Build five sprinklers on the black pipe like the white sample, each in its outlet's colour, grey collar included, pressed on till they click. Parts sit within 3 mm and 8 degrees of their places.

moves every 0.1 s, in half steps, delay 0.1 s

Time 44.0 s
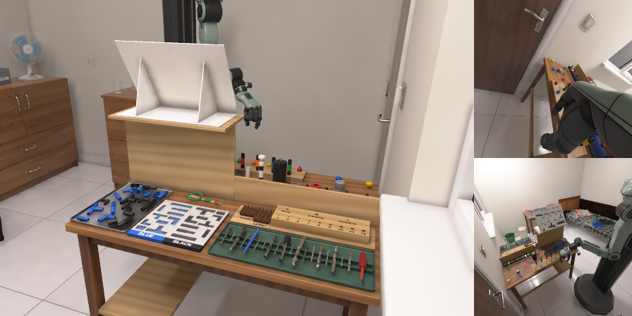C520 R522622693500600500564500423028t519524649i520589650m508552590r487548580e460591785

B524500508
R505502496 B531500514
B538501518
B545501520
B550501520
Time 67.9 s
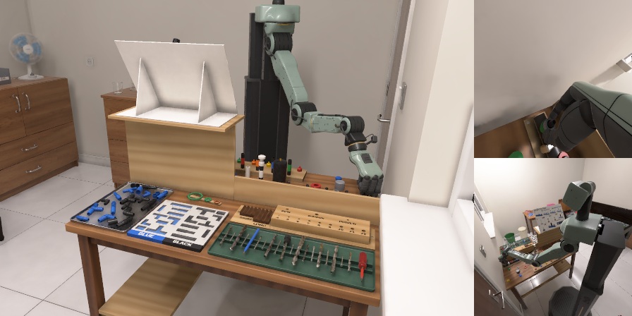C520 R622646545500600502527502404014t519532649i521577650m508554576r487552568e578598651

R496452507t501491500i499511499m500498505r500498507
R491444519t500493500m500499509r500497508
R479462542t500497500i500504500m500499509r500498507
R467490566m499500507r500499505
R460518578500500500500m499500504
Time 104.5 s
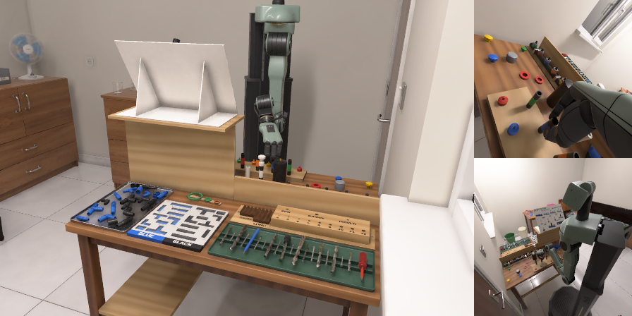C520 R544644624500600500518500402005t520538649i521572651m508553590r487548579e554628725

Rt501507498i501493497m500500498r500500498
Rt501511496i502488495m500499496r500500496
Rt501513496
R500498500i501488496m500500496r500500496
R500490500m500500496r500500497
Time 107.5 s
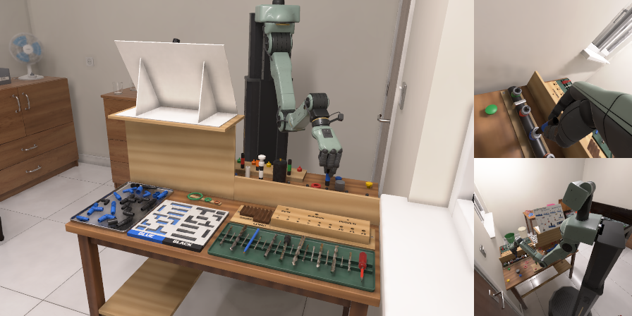C520 R588628557500600500518500402003t520540648i522570650m508554575r487552567e564609661

hold
R500504500498500501500
R501510502496500501500
R501514502
R500518500
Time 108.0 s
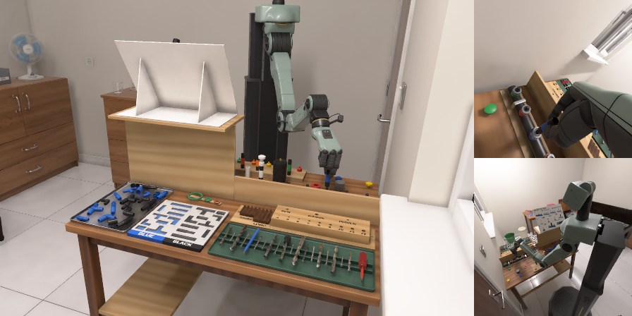C520 R588630557499600498518498402003t521540648i522570650m508554575r487552567e564610663

R500522500
R500524500
R500514500
hold
hold
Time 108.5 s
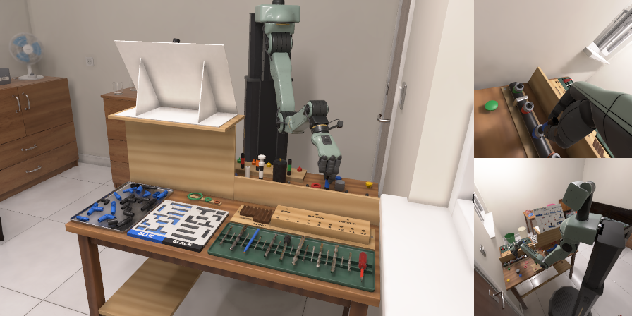C520 R588634557499600498518498402003t521540648i522570650m508554575r487552567e563611664

R500502500t502516495i502484495m500500501r500499501
R500506500t503529489i505472488m500500502r500499502
R499514502t505540481i508461479r500499501
R499524502t505541481
R499534504i508461479m500500499
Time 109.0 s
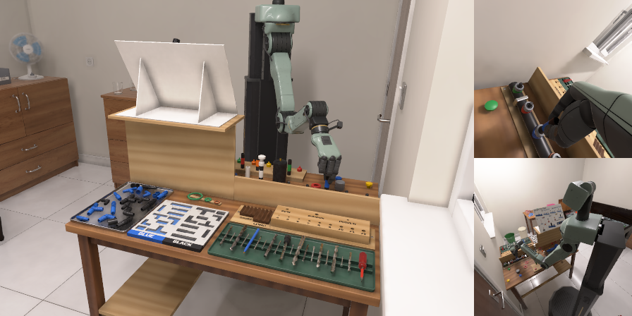C520 R588635557500600497518497402001t520542648i522569650m508554577r487551569e563612665

R499544504t506539481r500501499
R497544505t505539481i509460478
R495538504
hold
Rt502528485i507468481
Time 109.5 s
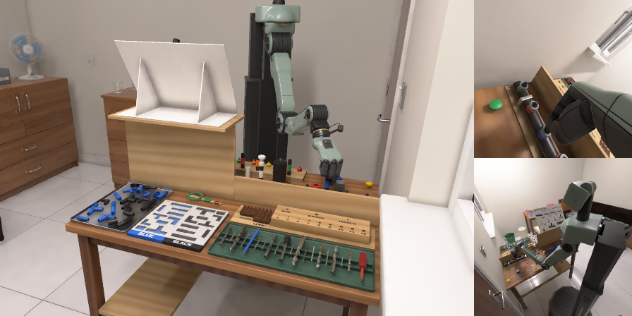C520 R590639558500600497519497402000t524552644i523561647m508554575r487552568e563613667

R481516499t501528486i507469482
R480510497t499517493i504480490m500500502r500499502
R482504497t497495501i500503499m500499509r500497507
R482500497t496479504i497519502m500500509r500499508
R480498497t495477504i496521503m500499512r500499507
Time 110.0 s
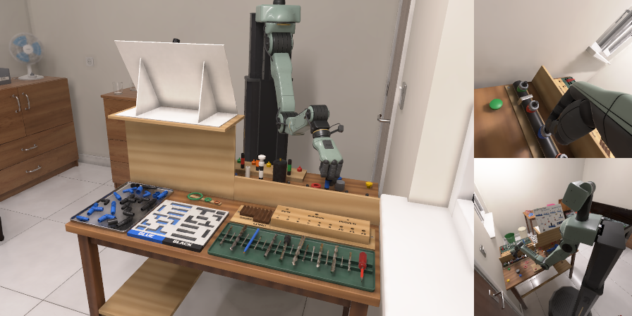C520 R590639557500600498519498402000t524551645i523562647m508553580r487550572e563613666

R482500497t495477503i496524503m500500510r500499506
R496502499t498491501i498512501m500499507
Rt500498500i500503500m499500505
R509502502t500502500i500498500
R509502502500498500500
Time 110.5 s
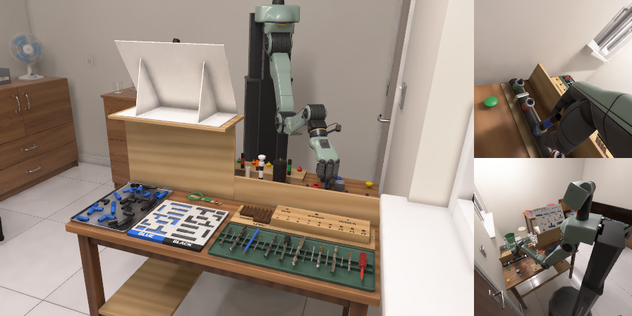C520 R587638557499600498518498402022t519528649i520586650m508552591r487549579e563613666

R508500500m500501502
R508490500m500501501
R507472502
R501448502501500502500m500500499
R491434505i500499500m500500498
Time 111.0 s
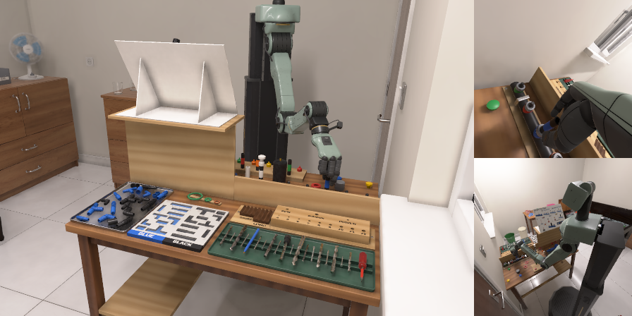C520 R588632558499600498519498402020t519529649i520584650m508553592r487549579e563611664

R474444526
R458464550
R444484566m500500499
R436494575502500499500
R431500580
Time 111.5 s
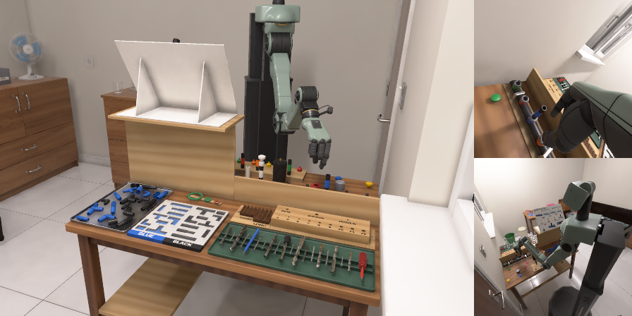C520 R578623569499600497519497402020t519529649i520584650m508552590r487549579e560614668

R431500580
R431500580
R431500580504500501500
R433502579
R433502578
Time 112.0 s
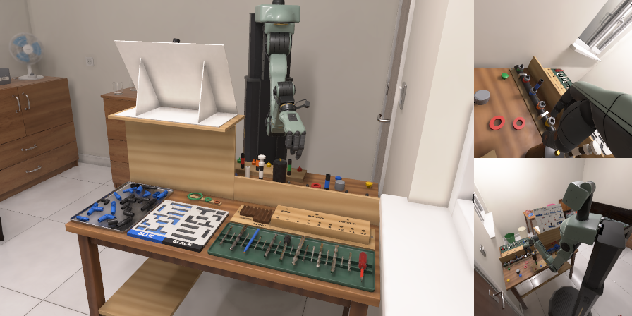C520 R559622591500600498518498402020t519529649i520583650m508552590r487549579e552622684

R431500580
R431500580
R431500580504500499500
R433502579
R433512578
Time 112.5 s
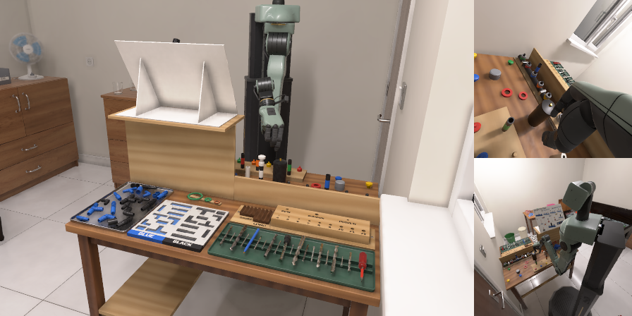C520 R541622613500600499519499402020t519529649i520583650m508552590r487549579e547626699

R436524575
R451540560
R466550541
R481546522
R492532509
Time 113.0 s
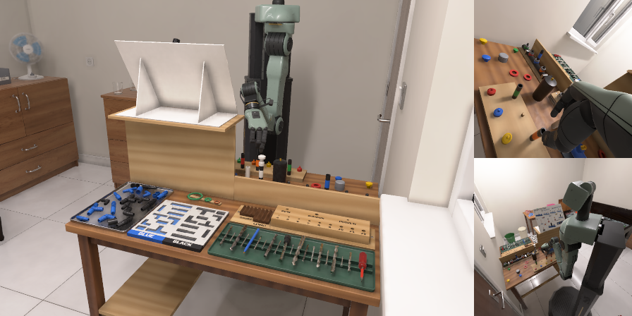C520 R527632629501600499519499402020t519529649i520583650m508552590r487549579e550628716

R498518501
hold
hold
hold
R501520502t500503500i500497500
R501540502t500505500i500495500
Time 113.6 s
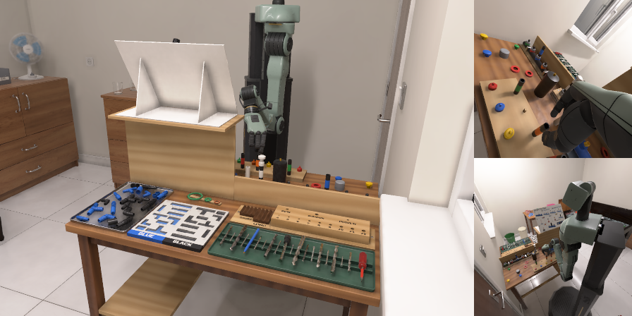C520 R527635629500600500519500402020t519529649i520583650m508552590r487549579e552628719

R501542502
R500534500t500504500i500495500
R500520500t500504500i501495500
Rt500504500i501495500
R500500500t500504500i501495500
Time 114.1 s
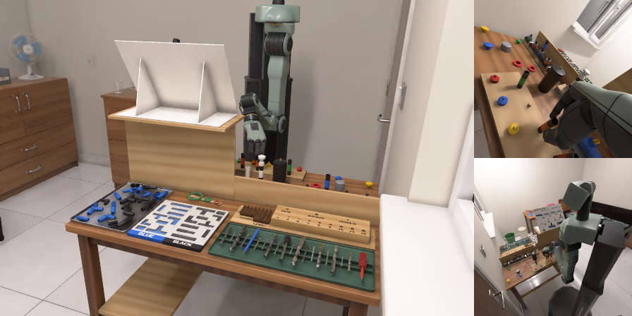C520 R527644630500600500519500402009t520536649i521576650m508552589r487549579e554628723

Rt500504500i500495500
Rt500504500i500495500
Rt500501500i500499500
Rt500505498i501495498m500500499r500500499
Rt501510497i502490497m500500496r500500496
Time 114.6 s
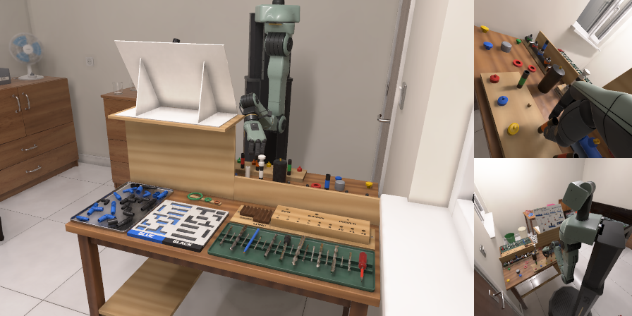C520 R527643630500600500519500402004t520539649i521572651m508552589r487549579e554628723

R500498500t501513496i502488496
R500490500m500500496r500500496
R500478500i502488496m500500496r500500497
R501470498500496500500m500500496r500500497
R501466489502494499500m500500496r500500497
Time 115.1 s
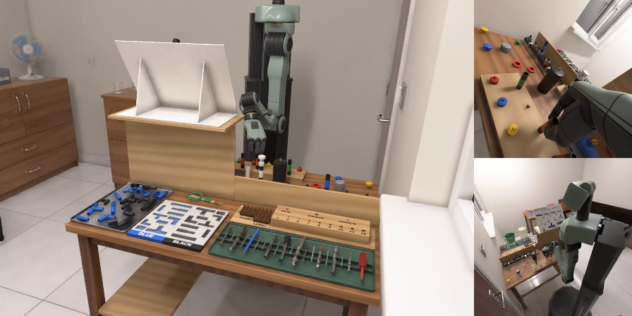C520 R527640630500600500519500402002t520540648i522571650m508553583r487549574e553629721

R504460462502492499500m500500496r500501497
R508458433500492500500
R510462412i501488496m500500497r500501497
R512468403m500501497
R517470401
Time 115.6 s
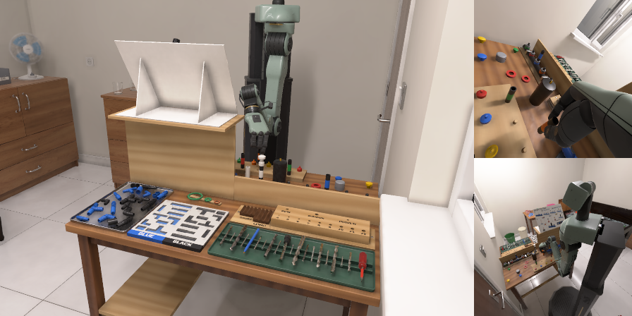C520 R528631616500600500524500403002t519540648i522571650m508553579r487550570e545627705

R521470400498502501500m500501498r500502498
R526470403
R536470407
R548472413
R560472420
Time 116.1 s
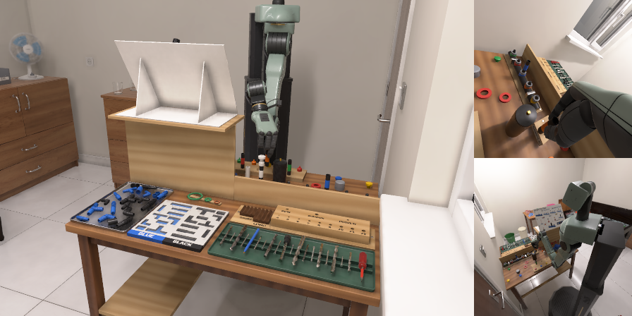C520 R535622589500600501524501403003t519540648i521570650m508554576r487552567e541620680

R571482428498498499500
R581494435
R586510444
R587524454496502501500
R579534463496506501500
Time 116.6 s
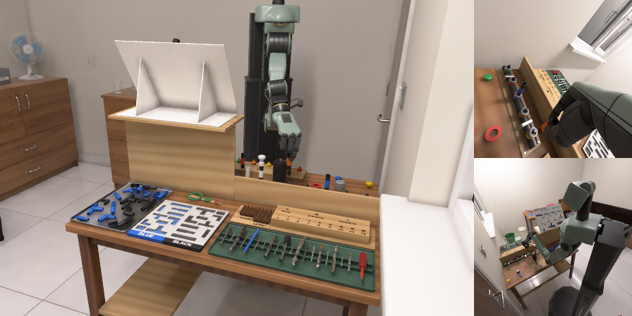C520 R555619570500600501525501403003t519540648i521570650m508554576r487552567e548613666

R565538473498506499500
R542534486498506499500
R521528494498506501500
R508518498
hold
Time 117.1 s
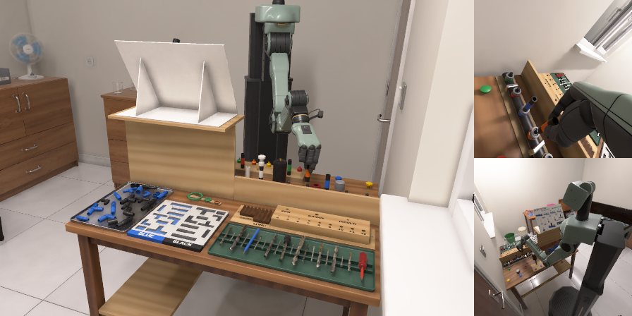C520 R571627563500600500519500402003t519540648i521570650m508554576r487552567e556613666

R498500501499502498500
hold
R500500500500500500500
R501502502
R501506502498500501500
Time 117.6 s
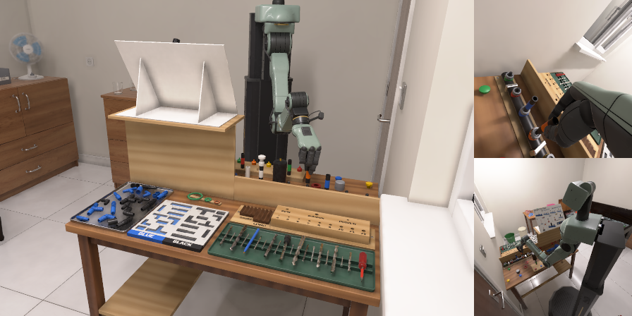C520 R571628563500600499519499402003t519540648i521570650m508554576r487552567e556613667

R501510502496500499500
R501514502496500499500
R500518500
R500522500
R500522500
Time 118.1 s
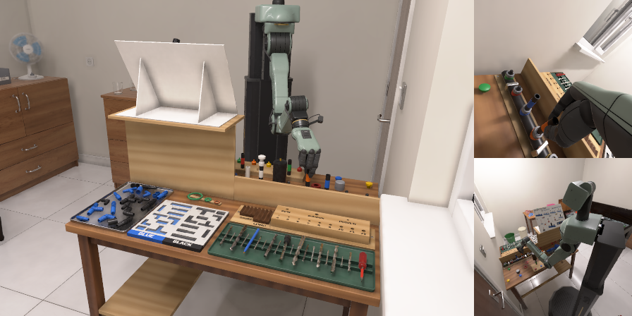C520 R571632563500600497518497402003t519540648i521570650m508554576r487552567e556615669

R500514500
hold
hold
R500502500t502516495i503484494m500500501r500500501
R500506500t504529489i505472488m500499502r500499502
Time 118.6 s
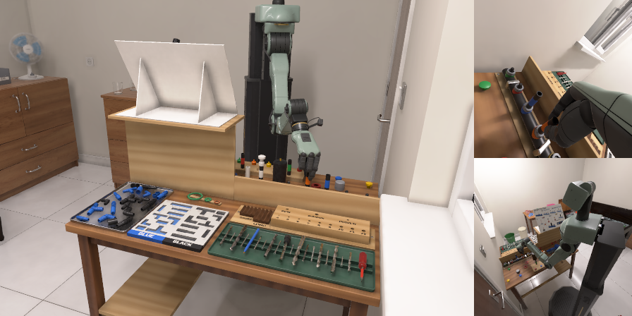C520 R571634563500600497518497402003t520540648i521570650m508554576r487552567e556616670

R499514502t506541481i508461479m500500501
R499522504r499500500
R499534504t506540481i507460478m500500499
R499544504m500500499
R499544504r500500499
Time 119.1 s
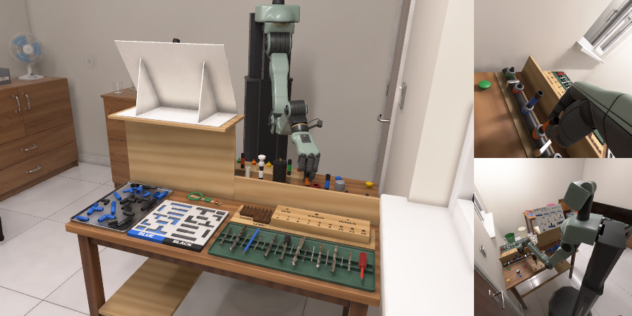C520 R571636563501600495518495402000t518543648i522570650m508554576r486552568e555616672

hold
hold
R498526501t503521493i503478492
R498510501t500501500i500500501
R498504499t500499500i500501500
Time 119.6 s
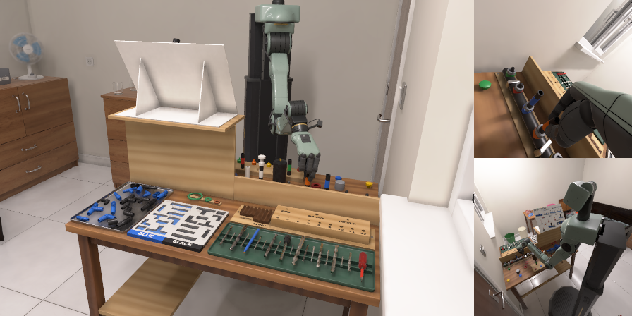C520 R571635563501600496519496402002t518542648i521571650m508554576r486551567e556616671

R499498498
Rt500500499i500500499
R500496500t500500499i500500499
R498482501t501496500i500504500m500500501r500500501
R498464501t501491501i499509500m500501504r500498506
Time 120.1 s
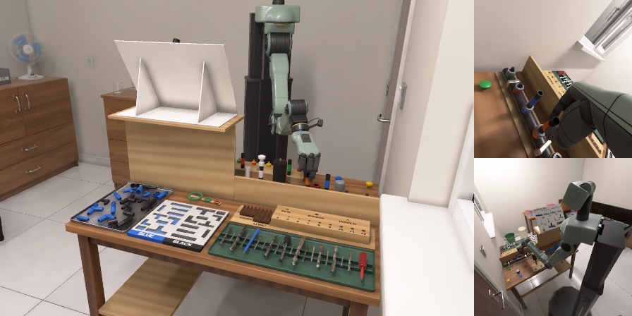C520 R571634563500600497518497402006t518539647i521574650m508554576r486551568e556616670

R493440506500502500500t501489501i498511500m500500506r501497508
R482426518t501493501i499507500m500499509r501497508
R460440541500504500500r500499506
R437464562502506499500m500500503r500500504
R426490575502506499500i500499500m500500503
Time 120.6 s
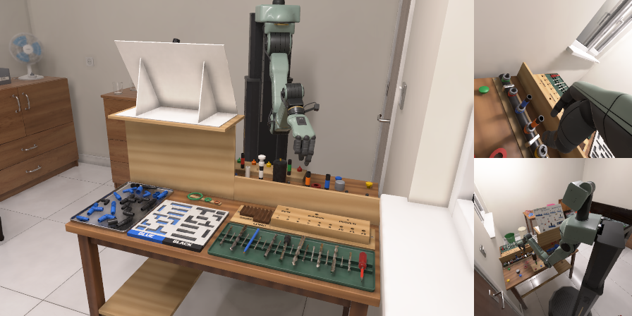C520 R564619569500600496516496401020t519529649i520584650m508553586r487548578e554614668

R423506578502506501500
R423516578502508501500r500500501
R422518576504510499500m500500502
R422518576504512501500
R421518579502512501500
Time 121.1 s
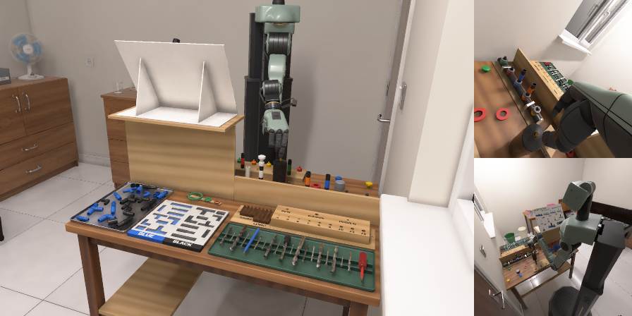C520 R543621591500600497508497400020t519529649i520583650m508553589r487548580e547622683

R423518578502512501500
R423518578504514501500
R423518578504512499500
R423518578502512501500
R423518578502512501500
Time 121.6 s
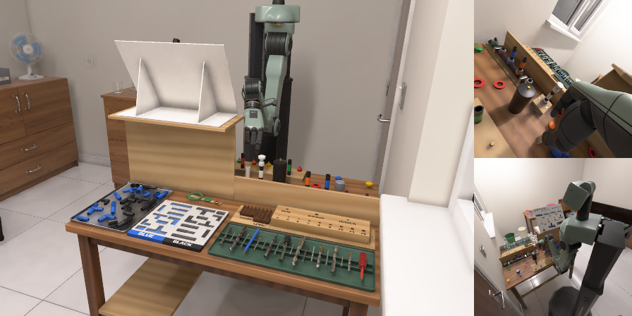C520 R519626614500600498495498400020t519529649i520583650m508553589r487548580e544627703

R423516578502510501500
R422516576502510501500
R424518576502508501500
R429518570502506501500
R440518561502506501500
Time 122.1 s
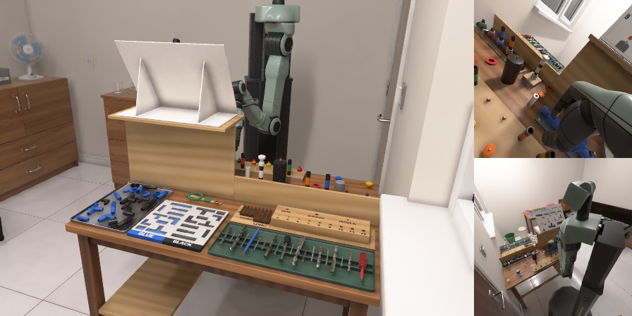C520 R499630635500600499487499401020t519529649i520583650m508553589r487548580e545628713

R460520541
R479520521502504499500
R492514509
hold
R498500501
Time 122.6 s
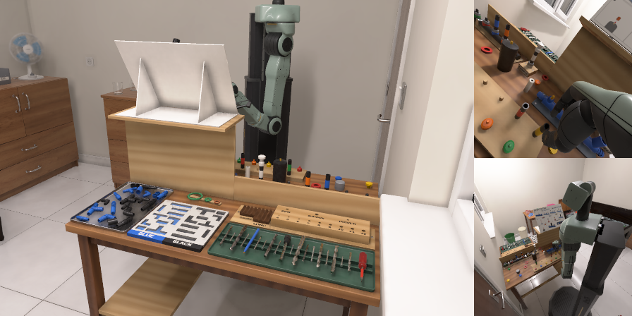C520 R493634641501600500484500401020t519529649i520583650m508553589r487548580e547628715

hold
R500500500
hold
R500512500t501504500i500497500
R501530502t500505500i500495500
R501542502t500505500i500495500
R500540500t500505500i500495500
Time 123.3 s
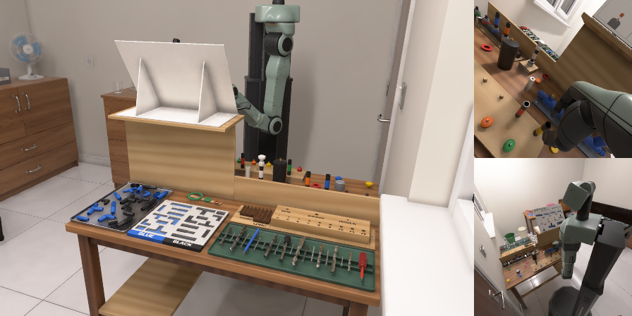C520 R493637641500600500484500401016t519532649i520581650m508553589r487548580e548628716

R500528500t500504500i500495500
Rt500504500i501495500
Rt500504500i501495500
Rt500505500i501495500
Rt500505500i500495500
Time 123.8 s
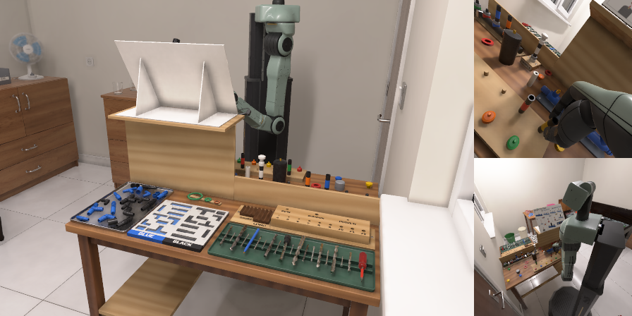C520 R493644641500600500484500401006t520538649i521573650m508553589r487548580e551628719

Rt500502499i500497499
Rt501506498i501493498m500500498r500500498
Rt501511496i502489496m500500496r500500496
Rt501513496i502488496
R500494500t501513496i502487496m500500496r500500496
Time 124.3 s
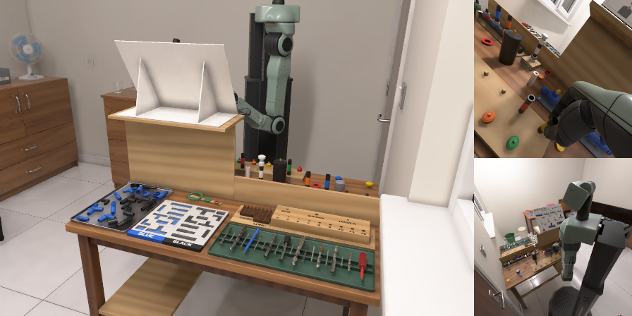C520 R493643641500600500484500401002t520540648i521571650m508553587r487548577e551628719

R500484500m500500496r500500497
R502474499m500500496r500500497
R503466497m500500496r500501497
R514460483
R532458460500498500500m500500496r500501497
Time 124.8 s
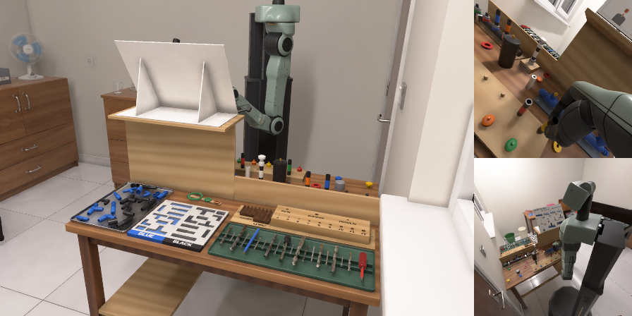C520 R494637641500600500484500401002t519541648i521571650m508553581r487549572e548628716

R549462440
R560468427500498500500m500500497r500501497
R565474421
R567474421499498498500
R567474421498496499500m500501499r500502499
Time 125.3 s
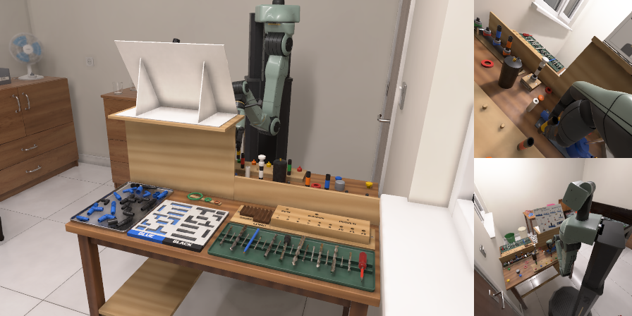C520 R507629625499600500485500401002t519541648i521571650m508553577r487550568e544627708

R567476421
R567476422498496499500
R565476423
R565474421498496501500
R565474421
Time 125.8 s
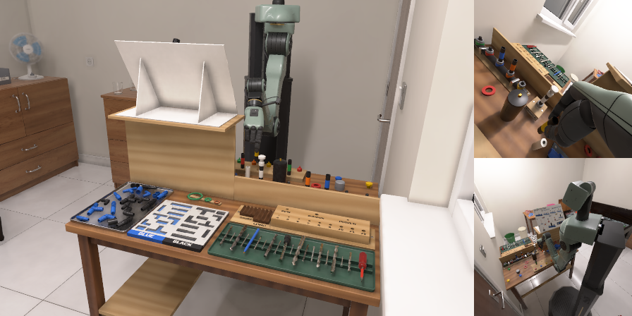C520 R527621600500600500488500401003t519541648i521571650m508554576r487552567e544623688

R565476421498496499500
R567480421
R567490421
R565506421498498499500
R555528432
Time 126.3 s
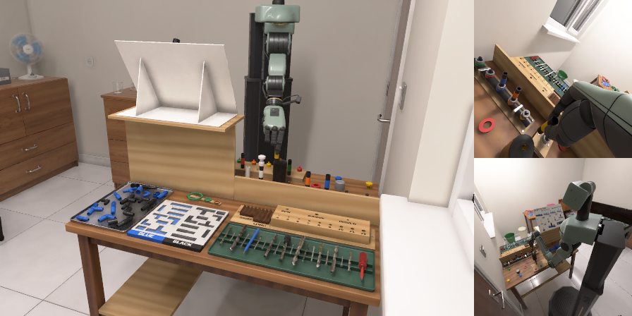C520 R544616580500600500491500400003t519541648i521571650m508554576r487552567e548617674

R538550452498498501500
R521554473
R507542490
R499528498
hold
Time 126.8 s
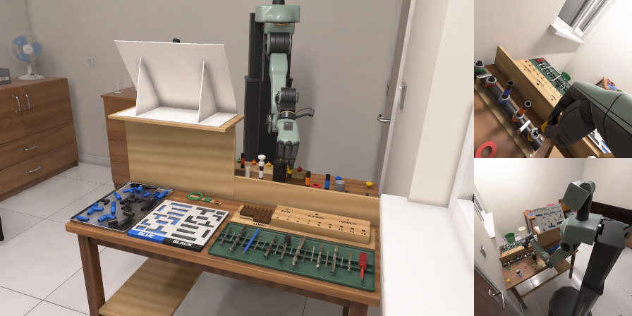C520 R554627569500600499492499400003t519541648i521571650m508554576r487552567e552617672

hold
hold
hold
R499504502496498499500
R501510504492498500500
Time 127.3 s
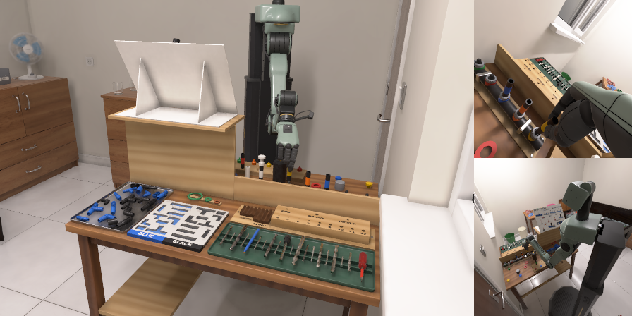C520 R553628568500600498492498400003t519541648i521571650m508554576r487552567e552617673

R501516504
R501518502
R500522500
R500524500
R500514500
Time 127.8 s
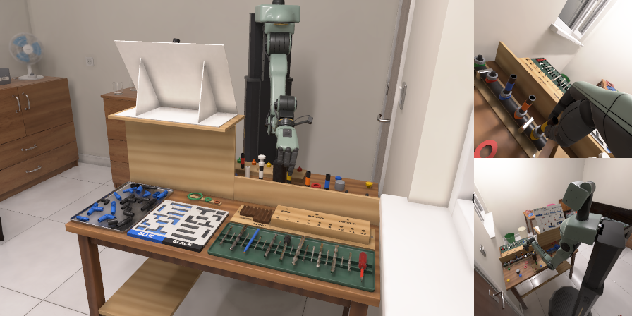C520 R554633569500600495493495400003t519541648i521571650m508554576r487552567e552619677

Rt503512497
hold
hold
R500504500t503523492i504477491m500500501r500499501
R500506500t504536484i507465482
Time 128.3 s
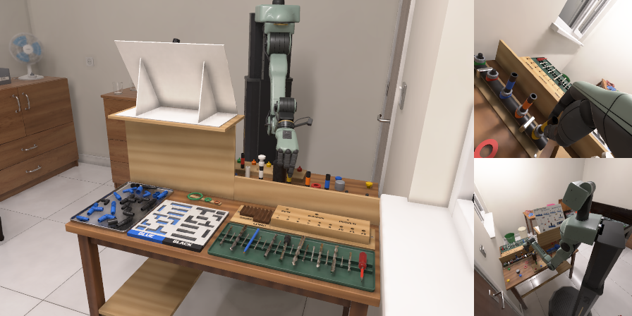C520 R554634569500600495493495400003t520541649i521571650m508554576r487552567e552619678

R501514502t505541480i508460478
R501522502i508460478
R499534504m500500499r500500499
R499544504
R499542504t506540480
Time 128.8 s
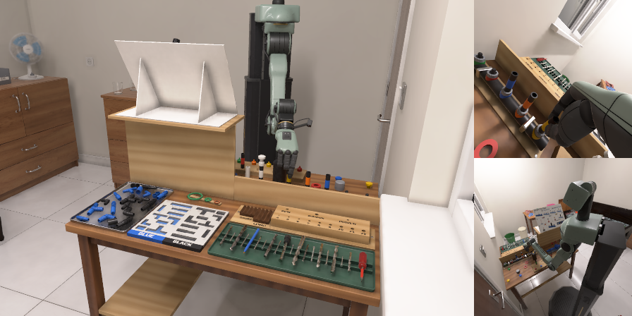C520 R553635569500600493493493400000t519543648i522571650m508554576r487551568e552620679

hold
R501542502
hold
R499538502t505531487i506468485
R500526500t502511497i502488497
R500512500t500499500i500499500
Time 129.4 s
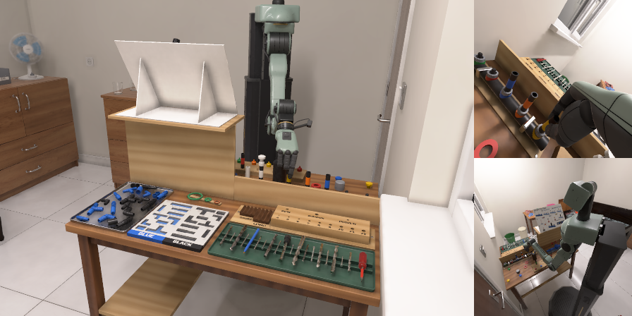C520 R554636569500600493493493401000t519543647i521571650m508554576r487551567e552620679

R500504500i501500500
R500496500t500499500i500500499
R500496500
R500496500t500498499i499502499
R500484500t501493500i499506500m500499503r500499503
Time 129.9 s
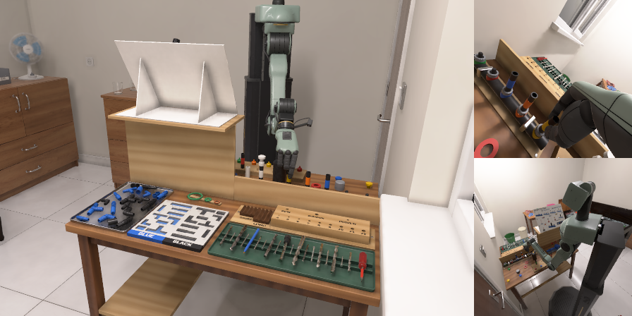C520 R554635569500600495493495400005t518540648i522574650m508554576r487551567e552620678

R498468501t501489500i498511499m500500505r500498507
R495448506i499509500m500499509r500497508
R488438518t500495501i499504500r500498508
R473454543m499501505
R457476567502498499500m499500503r500500504
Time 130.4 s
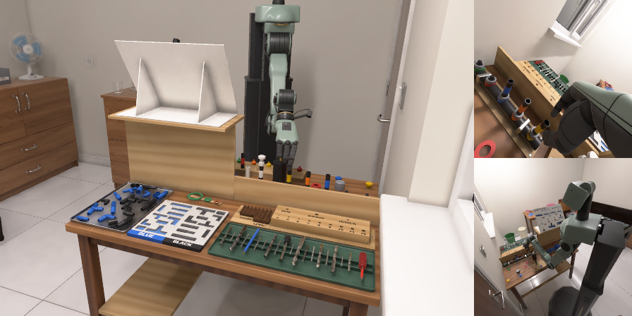C520 R551623572500600495493495400020t519529648i520584650m508553585r487548577e551619676

R446498580m500500503
R443512585504496499500
R444518587504496501500m500500502
R443518585504496501500m500500502
R441518586504496501500
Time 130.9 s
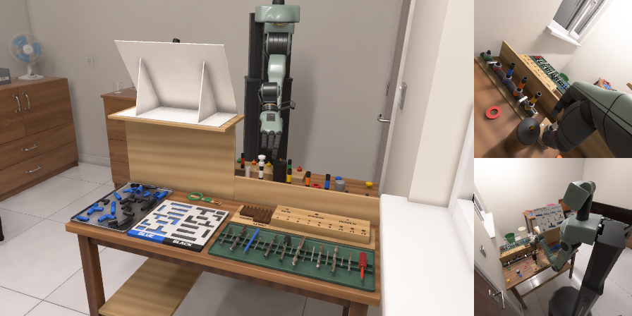C520 R538624592500600496495496400020t519529649i520584650m508553588r487548580e547624689

R442518587504496501500
R444518587504496501500
R444518587
R443518585504498499500
R445518582504496499500
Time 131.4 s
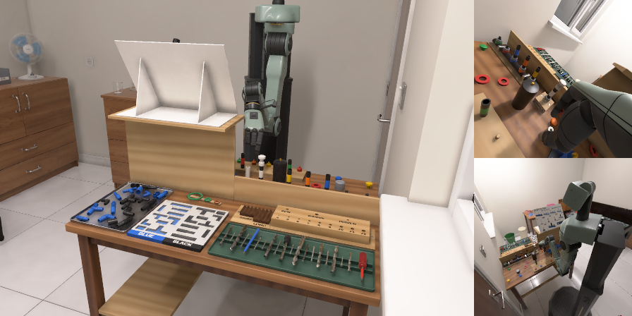C520 R521628618500600498499498400020t519529649i520584650m508553589r487548580e546628709

R449518577
R458518564502498501500
R472520541
R486522523
hold
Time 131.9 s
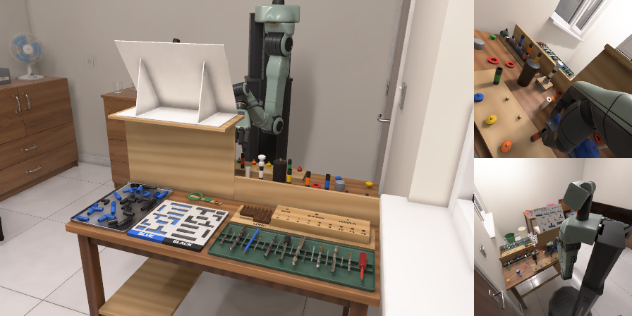C520 R510633635500600499501499400020t519529649i520583650m508553589r487548580e550628717

R499504502502500501500
hold
hold
R500522500t500502500i500499500
R500542500t500505500i500496500
